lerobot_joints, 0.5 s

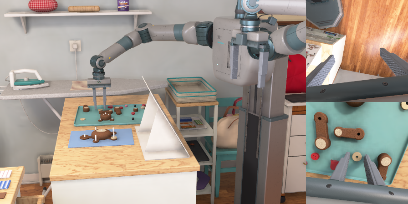R joints 81 75 -105 84 -90 66 -60, 522 -627 26, 0 0 -100, 93 -36 0, 40. L joints -5 113 22 120 -62 92 -144, 407 455 398, 0 0 -100, 0 100 0, 128. Torso joints 800. Base. Camera 1360 1517 736, -46 -84 -29, -87 48 -1
{"right_j1.pos": 80.7, "right_j2.pos": 74.7, "right_j3.pos": -105.0, "right_j4.pos": 83.5, "right_j5.pos": -89.7, "right_j6.pos": 65.8, "right_j7.pos": -60.0, "right_grip.pos": 31, "left_j1.pos": -5.0, "left_j2.pos": 112.6, "left_j3.pos": 22.4, "left_j4.pos": 120.1, "left_j5.pos": -62.1, "left_j6.pos": 92.4, "left_j7.pos": -143.8, "left_grip.pos": 100, "t1.pos": 800.2, "forward.pos": 0.0, "left.pos": 0.0, "turn_left.pos": 0.0}

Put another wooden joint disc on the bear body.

{"right_j1.pos": 79.8, "right_j2.pos": 74.4, "right_j3.pos": -105.1, "right_j4.pos": 83.2, "right_j5.pos": -89.8, "right_j6.pos": 64.7, "right_j7.pos": -59.9, "right_grip.pos": 31, "left_j1.pos": -4.9, "left_j2.pos": 112.6, "left_j3.pos": 22.4, "left_j4.pos": 120.1, "left_j5.pos": -62.1, "left_j6.pos": 92.4, "left_j7.pos": -143.8, "left_grip.pos": 100, "t1.pos": 800.1, "forward.pos": 0.0, "left.pos": 0.1, "turn_left.pos": 0.0}
